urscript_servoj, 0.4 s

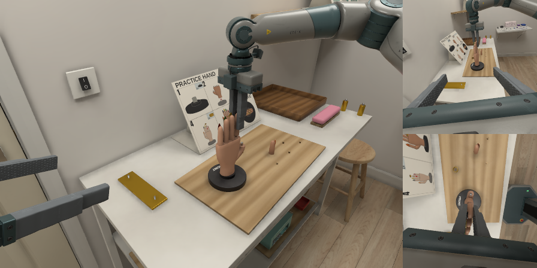R joints 121 39 -115 92 -66 85 145, 634 -259 209, -1 0 -100, -99 15 1, 16. L joints 54 42 -12 102 -70 85 -29, 609 211 311, 18 -92 -36, -98 -19 0, 128. Torso joints 580. Base. Camera 257 271 555, 61 -61 -51, -72 -70 -3
servoj([2.1127, 0.6739, -2.0101, 1.6002, -1.1526, 1.4913, 2.5368]) # right
rq_move(224) # right
servoj([0.9404, 0.7376, -0.2067, 1.7749, -1.2197, 1.4896, -0.5119]) # left
rq_move(0) # left
set_torso([0.580])
set_base([0.000, 0.000, 0.0000])

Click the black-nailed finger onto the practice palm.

servoj([2.1130, 0.6780, -2.0134, 1.6110, -1.1593, 1.4822, 2.5432]) # right
rq_move(255) # right
